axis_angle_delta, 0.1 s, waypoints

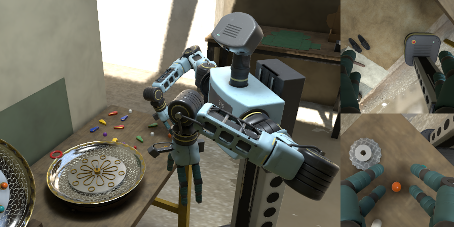R 183 -359 53, -44 -4 -90, -8 100 0, 36, tips 19 -26 131, 19 26 131, -19 26 131, -19 -26 131. L 352 323 335, 0 0 -100, 0 -100 0, 112, tips 19 66 131, 19 -66 131, -19 -66 131, -19 66 131. Base. Camera 567 944 919, -24 -83 -50, -96 27 1

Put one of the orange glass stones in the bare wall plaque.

right position: 0.1 -0.1 -0.8; rotation: 0.11 -0.96 -0.26 0.3; gripper: 3.6; thumb: 0.0 0.0 0.0; index: 0.0 0.0 0.0; middle: 0.0 0.0 0.0; ring: 0.0 0.0 0.0
left position: 0.1 0.0 0.0
base: 0.0 0.0 0.0
